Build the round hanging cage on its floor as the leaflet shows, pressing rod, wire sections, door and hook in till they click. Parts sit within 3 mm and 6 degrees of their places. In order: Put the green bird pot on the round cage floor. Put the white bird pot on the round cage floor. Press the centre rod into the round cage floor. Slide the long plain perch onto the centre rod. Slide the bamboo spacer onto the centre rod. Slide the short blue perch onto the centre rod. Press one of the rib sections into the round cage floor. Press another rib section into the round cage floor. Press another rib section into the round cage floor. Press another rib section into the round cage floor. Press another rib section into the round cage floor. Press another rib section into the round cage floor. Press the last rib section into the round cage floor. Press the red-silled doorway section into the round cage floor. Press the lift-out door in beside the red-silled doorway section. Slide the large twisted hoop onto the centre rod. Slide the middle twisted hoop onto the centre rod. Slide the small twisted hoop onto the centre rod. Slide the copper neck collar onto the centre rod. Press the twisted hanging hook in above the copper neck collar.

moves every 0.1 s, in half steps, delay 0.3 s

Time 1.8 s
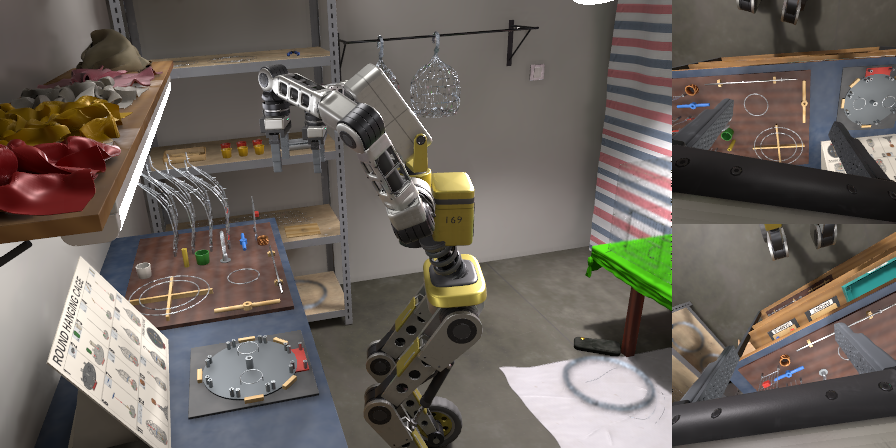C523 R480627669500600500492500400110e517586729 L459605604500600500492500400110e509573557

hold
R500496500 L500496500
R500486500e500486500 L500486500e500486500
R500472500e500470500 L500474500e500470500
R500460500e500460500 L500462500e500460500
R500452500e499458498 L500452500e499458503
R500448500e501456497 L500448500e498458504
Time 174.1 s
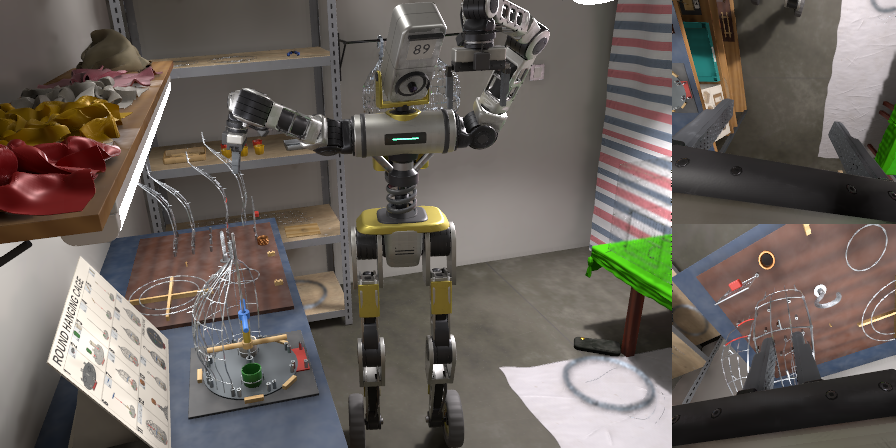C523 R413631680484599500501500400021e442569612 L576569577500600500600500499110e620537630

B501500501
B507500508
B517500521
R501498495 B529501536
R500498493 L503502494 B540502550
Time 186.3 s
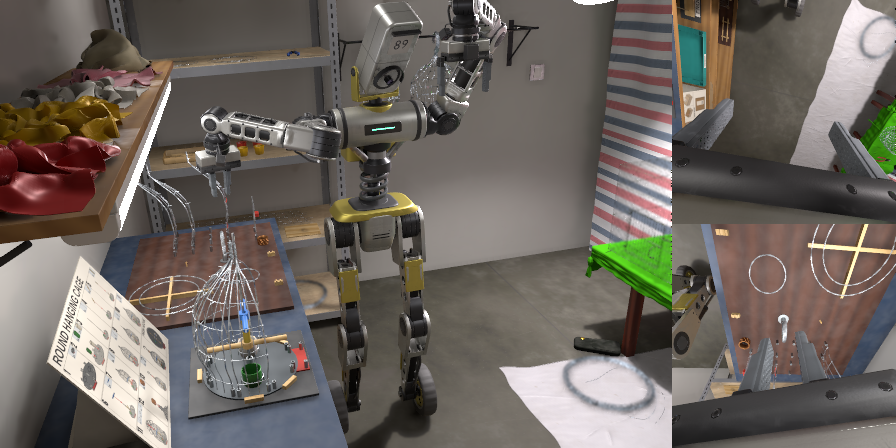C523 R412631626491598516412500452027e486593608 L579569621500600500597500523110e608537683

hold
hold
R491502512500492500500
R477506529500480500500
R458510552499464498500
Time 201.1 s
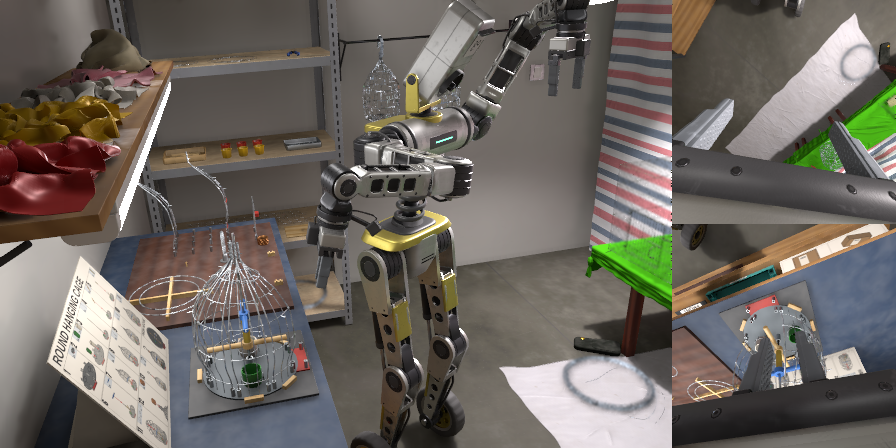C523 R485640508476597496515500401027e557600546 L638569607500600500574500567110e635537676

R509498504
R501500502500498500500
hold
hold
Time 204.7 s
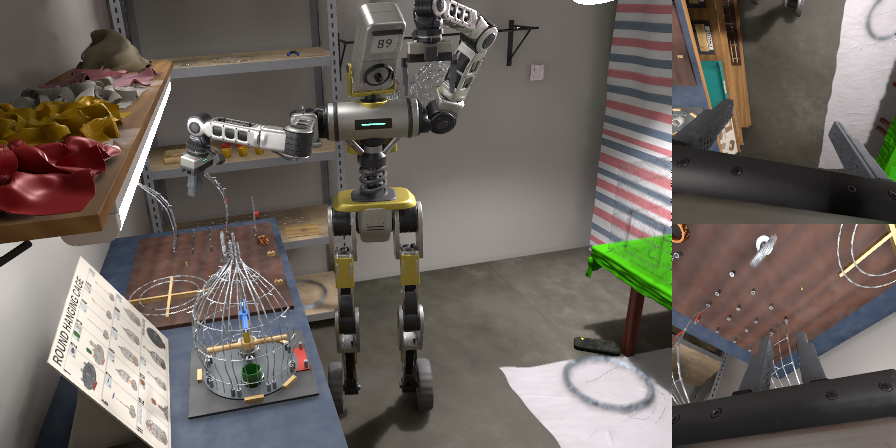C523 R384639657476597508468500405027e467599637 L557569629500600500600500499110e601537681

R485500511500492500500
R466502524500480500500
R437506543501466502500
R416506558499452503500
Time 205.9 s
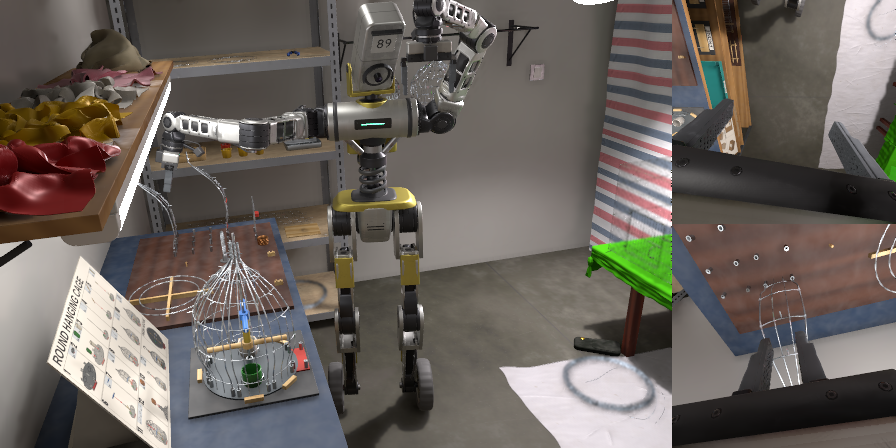C523 R357641676473596494520500402027e436593645 L557569629500600500600500499110e601537682

hold
hold
R501500497
hold
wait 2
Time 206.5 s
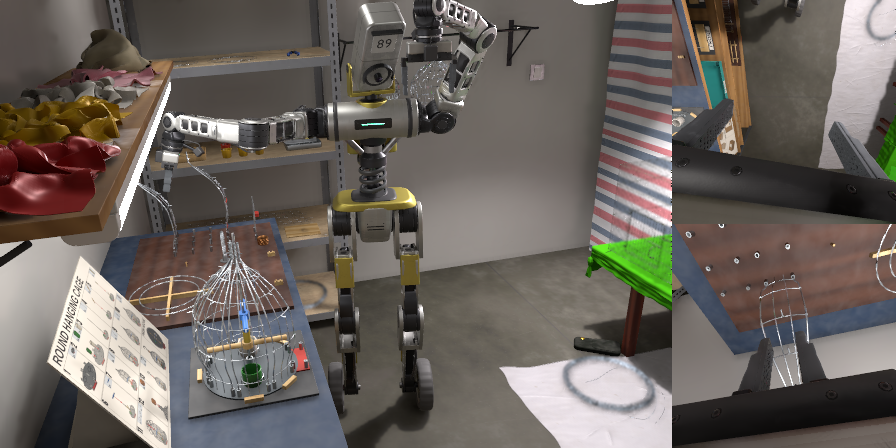C523 R357641676473596494521500402027e436593645 L557569629500600500600500499110e601537682

R492518498
R485536497
R482548497501500497500
R484548496
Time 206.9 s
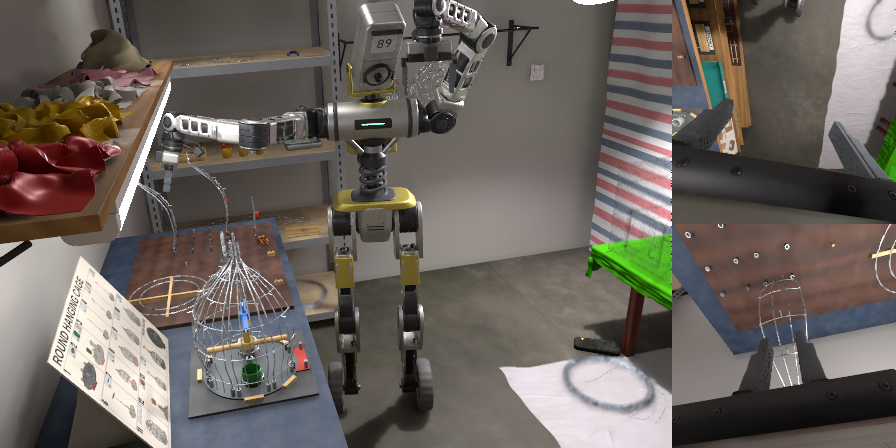C523 R357641676473596494521500402027e436593645 L557569629500600500600500499110e601537682

R490534499
R497516499
R499506498
hold
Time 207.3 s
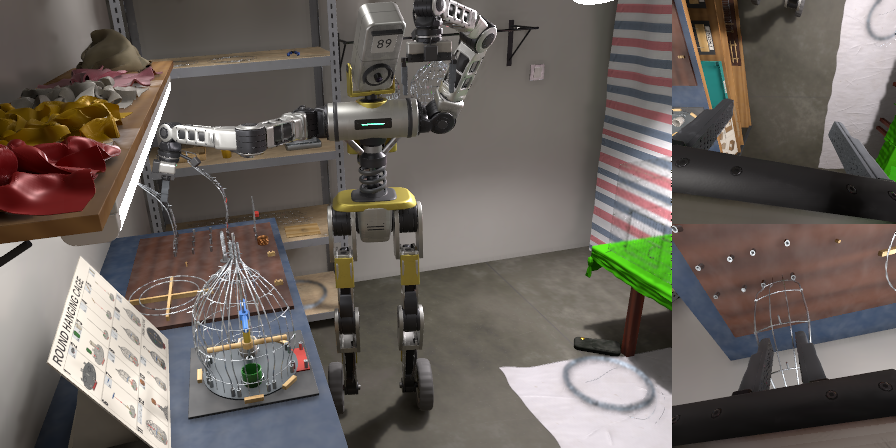C523 R354651675474596495521500402027e433598646 L557569629500600500600500499110e601537682

R498500501
R499500503500500500473
hold
hold
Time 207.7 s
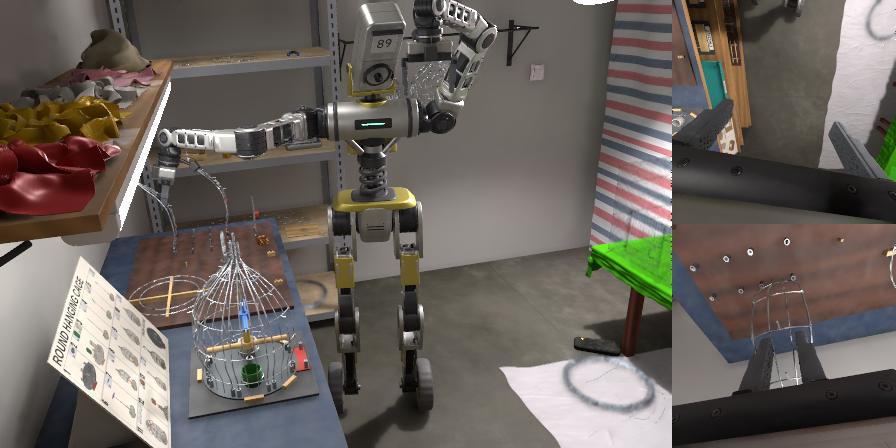C523 R353653675474596495521500402027e433599646 L557569629500600500600500499110e601537682

hold
hold
R502500499500500500500
hold
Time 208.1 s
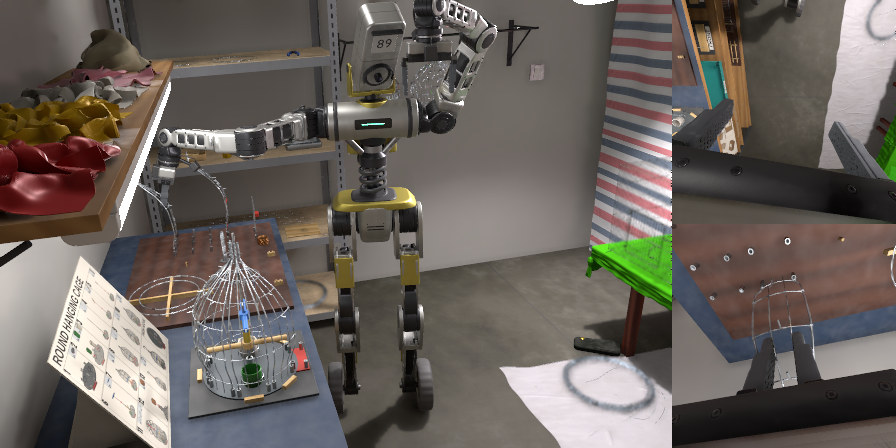C523 R353653675473596494521500402021e433599646 L557569629500600500600500499110e601537682

hold
R500482500e495486503
R502466499e499476503 Le500500500
R519456496
R541454491500498500500
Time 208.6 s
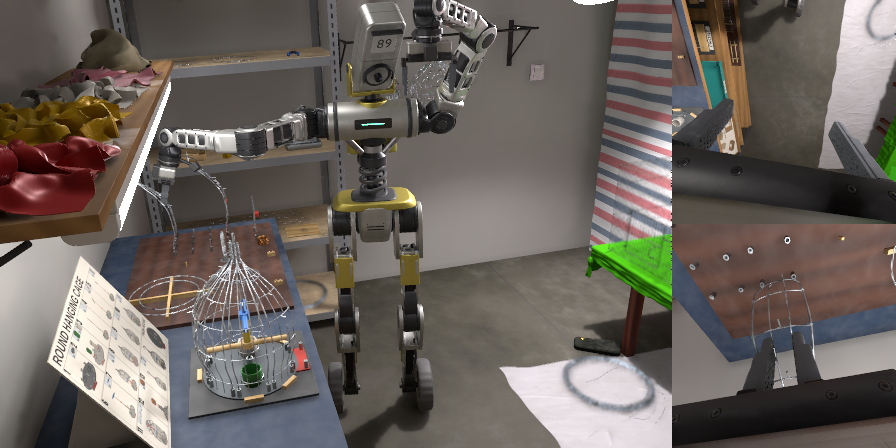C523 R353653675473596494521500402021e433599646 L557569629500600500600500499110e601537682

R562460483499498503500
R571472483499498503500
R558482488
R537490492500498500500
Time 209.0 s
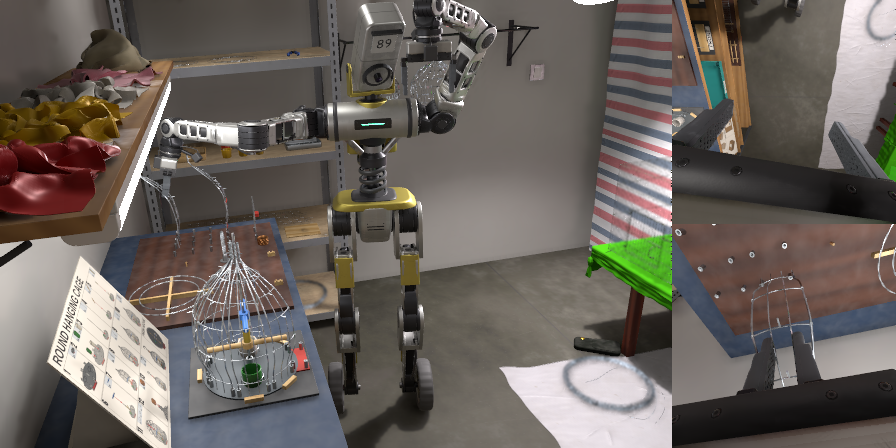C523 R357644674473596494521500402021e437594645 L557569629500600500600500499110e600537682

R516498496
R503500498
hold
hold
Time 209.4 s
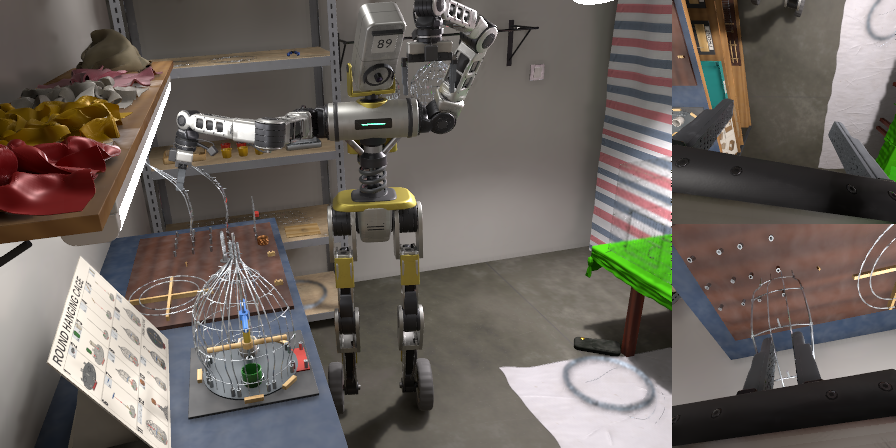C523 R370640671471596493523500403021e448593641 L557569629500600500600500499110e600537682

B500500501
B501500506
B503500516
B506500529
R502500496 B507500541
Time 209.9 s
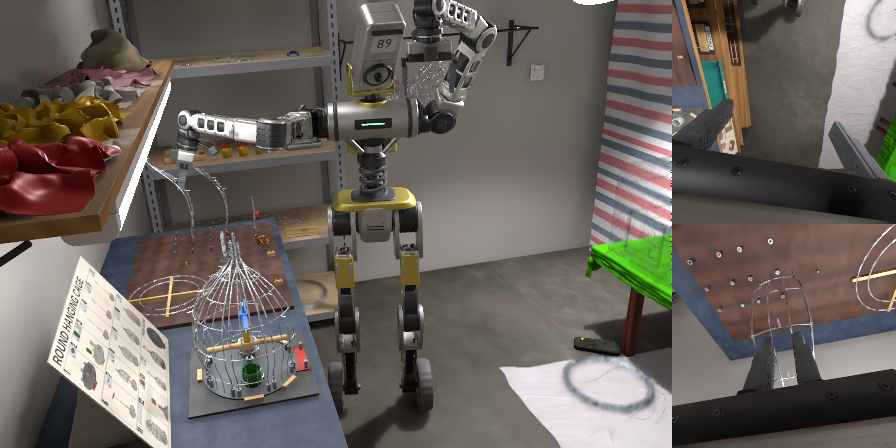C523 R370640671472596493523500403021e449593640 L557569629500600500600500499110e601537682

L503500498 B509501551
L503500501 B510501559
R502498499 B512501566
B512500572
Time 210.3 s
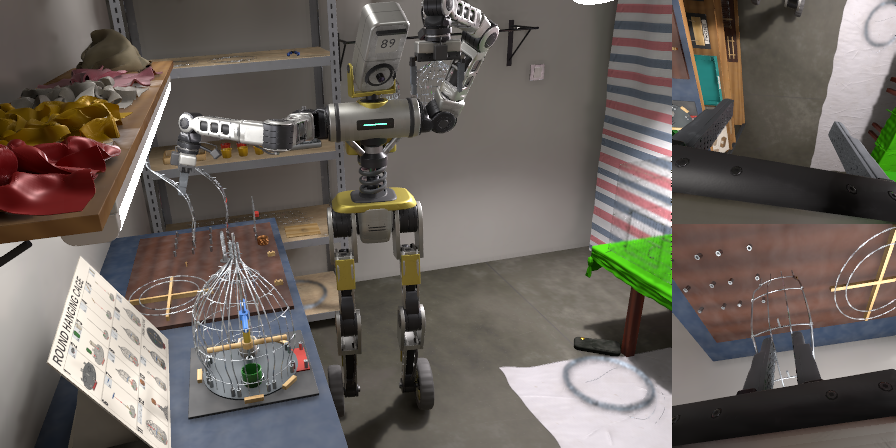C523 R375640656472596491531500405021e456593633 L564569630500600500600500507110e604537686

L501500502 B513501575
L501500502 B513501577
B514501577
B513501575
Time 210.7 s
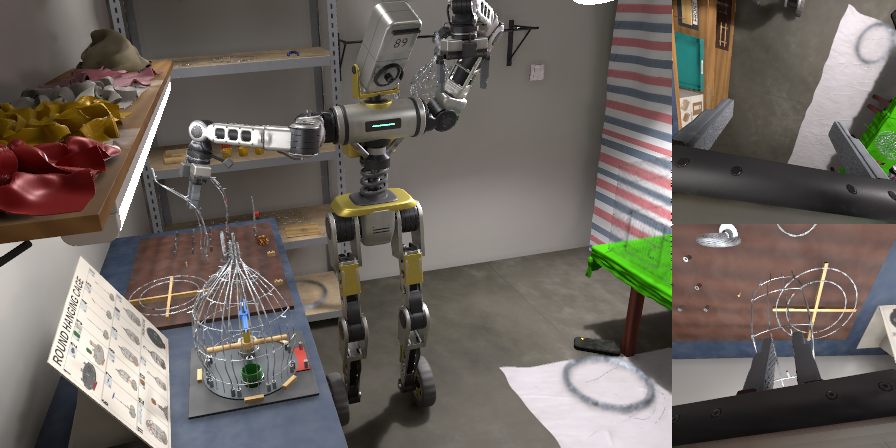C523 R392640623475596486549500413021e476593616 L583569635500600500596500527110e610537697

R500500500 B512501570
B511501564
B510500556
B508500547
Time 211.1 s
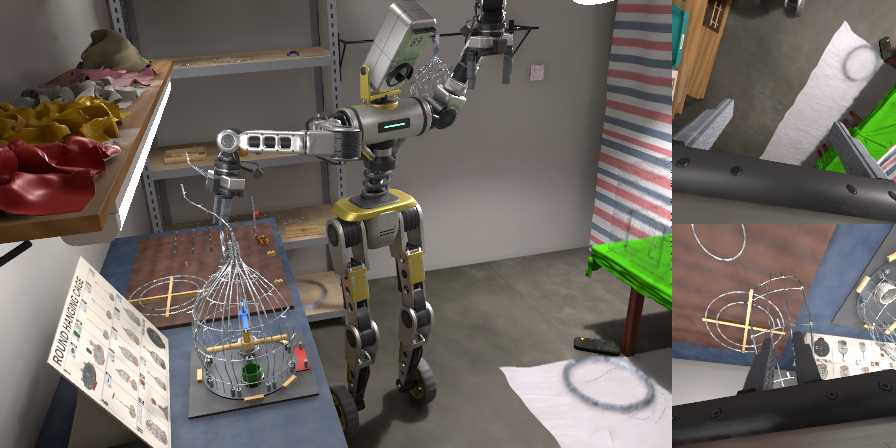C523 R419640589479596481567500426021e503593602 L603569645500600500588500548110e615538712

B506500537
R497500502 B504500525
L497500499 B502500513
R497500502
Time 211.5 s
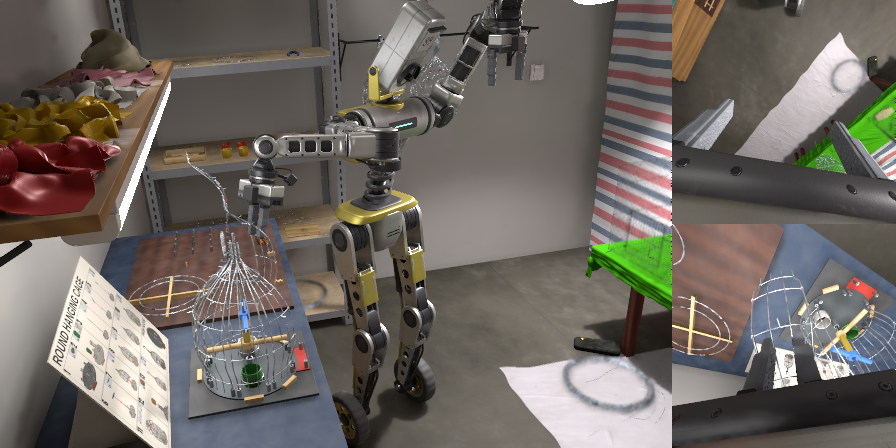C523 R445640569482596477579500439021e525593596 L615569656500600500578500563110e616538724

hold
hold
hold
hold
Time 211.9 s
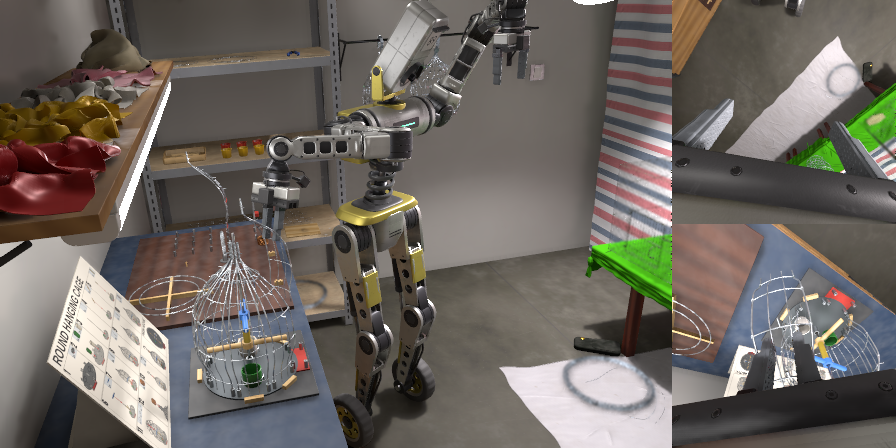C523 R452640564483596476582500443021e531593595 L618569659500600500575500567110e615537727

R504502484
R510506465498498501500
R518512434497496502500
R524516410497496502500
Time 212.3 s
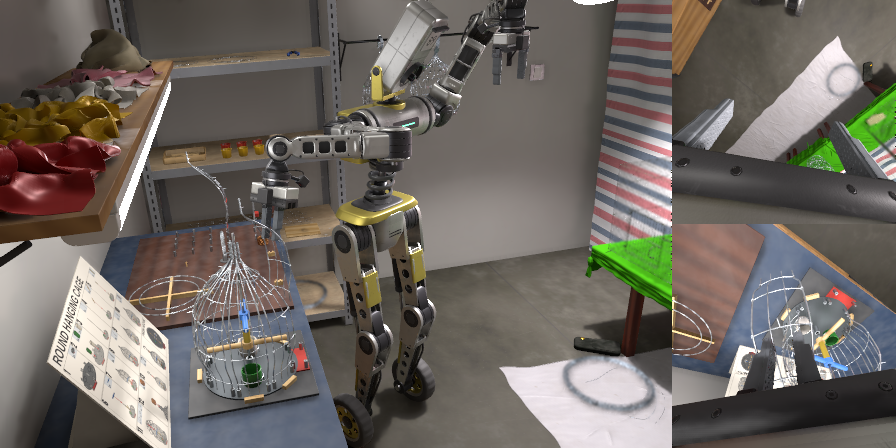C523 R452640564484596476582500443021e531593595 L618569659500600500575500566110e615537727

R516520403497496502500
R504520410497496502500
R490516430497498502500
R481514451
